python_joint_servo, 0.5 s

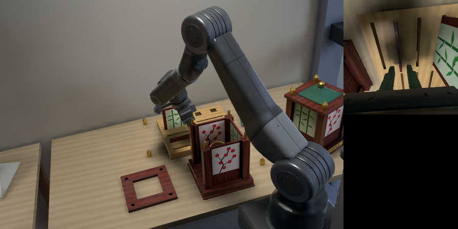R joints -25 51 82 -16 55 -52, 579 117 71, -2 -25 -97, 100 -6 0, 26. Torso joints 450. Camera -479 452 899, 80 -20 -56, -31 -95 -10
arm.servo_j([-0.433, 0.898, 1.423, -0.272, 0.965, -0.905])
arm.gripper.move(0.026)
torso.move(0.450)

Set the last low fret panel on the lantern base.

arm.servo_j([-0.437, 0.935, 1.433, -0.291, 0.924, -0.878])
